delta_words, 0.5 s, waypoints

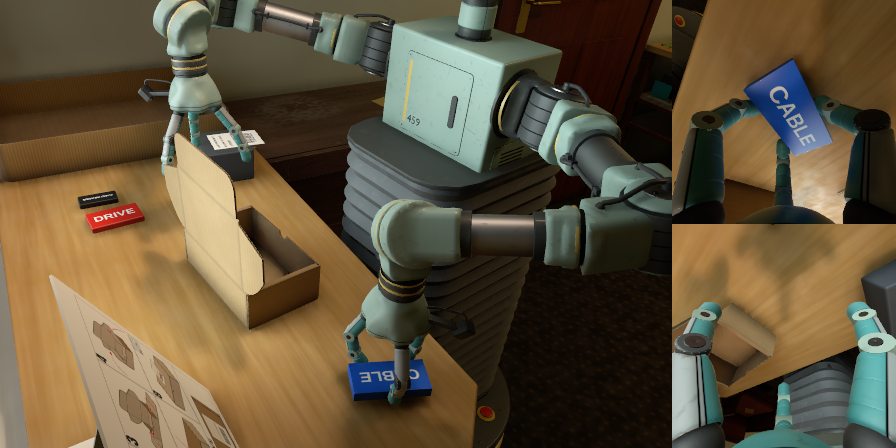R -216 492 955, 10 99 -9, 62 1 78, 142, tips 0 -82 147, 71 41 146, -71 41 146. L 113 615 561, 0 100 0, 14 0 -99, 64, tips 0 46 147, 32 -20 146, -32 -20 146. Base. Camera 1482, 4 55 83, 100 -6 0

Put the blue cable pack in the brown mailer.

R right 0i500500500m500500500 L up 47 away 1 tipaway 0 close 14t500489498i500507499m499506500 B500500500
